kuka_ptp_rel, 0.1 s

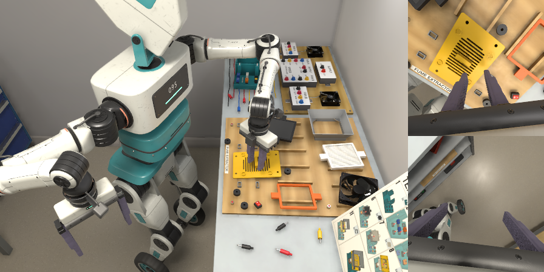R joints 82 112 -55 125 -70 111 -139, 220 -470 229, 0 0 -100, -40 -92 0, 128. L joints 95 22 -98 99 94 -83 -34, 430 55 77, -1 0 -100, 94 -35 -1, 38. Torso joints 374. Base. Camera 705 -711 993, -39 61 -69, 87 48 -6

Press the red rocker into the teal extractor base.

R: PTP_REL {A1 -0.27, A2 0.07, A3 0.06, A4 0.00, A5 -0.03, A6 -0.20, A7 -0.07}
L: PTP_REL {A1 0.11, A2 -4.66, A3 -0.55, A4 -5.90, A5 0.96, A6 0.37, A7 -2.87}
